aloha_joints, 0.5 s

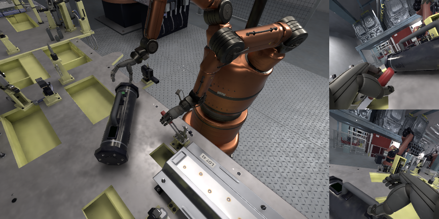R joints 4 44 -17 111 -4 -39 33, 600 -269 269, 51 32 -80, 74 -63 23, 65, tips 13 1 105, 18 78 105, 3 78 105, -10 79 102. L joints -19 86 -7 102 14 -75 14, 533 -49 107, 54 -34 -77, -84 -22 -49, 12, tips 13 -25 105, 18 -50 105, 4 -49 105, -10 -50 102. Torso joints 94. Camera 894 341 784, -46 -48 -74, -73 68 1
[-0.336, 1.507, -0.118, 1.775, 0.251, -1.314, 0.237, 0.15, 0.013, -0.025, 0.105, 0.018, -0.050, 0.105, 0.004, -0.049, 0.105, -0.010, -0.050, 0.102, 0.062, 0.769, -0.292, 1.942, -0.068, -0.676, 0.573, 0.81, 0.013, 0.001, 0.105, 0.018, 0.078, 0.105, 0.003, 0.078, 0.105, -0.010, 0.079, 0.102, 0.094]

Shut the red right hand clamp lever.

[-0.278, 1.417, -0.096, 1.869, 0.179, -1.325, 0.399, 0.00, 0.014, -0.039, 0.101, 0.017, -0.041, 0.103, 0.004, -0.042, 0.104, -0.010, -0.040, 0.103, 0.060, 0.766, -0.292, 1.943, -0.067, -0.674, 0.573, 0.80, 0.013, 0.001, 0.104, 0.018, 0.079, 0.105, 0.003, 0.079, 0.105, -0.010, 0.078, 0.102, 0.093]
